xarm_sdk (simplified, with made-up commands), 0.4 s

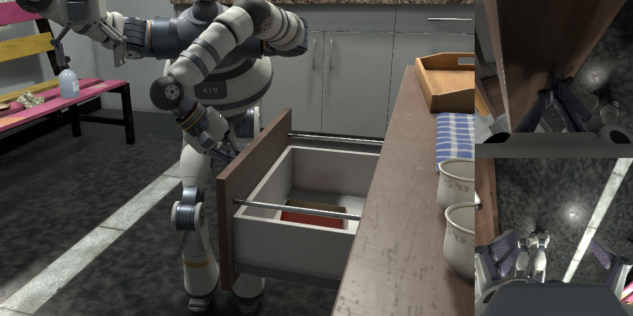R 424 -196 347, 0 0 -100, 0 -100 0, 120. L 474 139 135, -16 64 -75, 16 -73 -66, 0. Camera 1493 257 562, -92 -12 -37, -12 99 -3
right.set_servo_cartesian([423.6, -196.2, 346.6, 180.0, -0.1, 0.0])
right.set_gripper_position(850)
left.set_servo_cartesian([474.4, 138.7, 135.2, -138.4, 0.8, 13.3])
left.set_gripper_position(0)

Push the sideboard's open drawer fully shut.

right.set_servo_cartesian([423.5, -196.2, 346.7, 180.0, -0.1, 0.0])
left.set_servo_cartesian([492.5, 227.8, 135.7, -129.3, -3.5, 13.0])
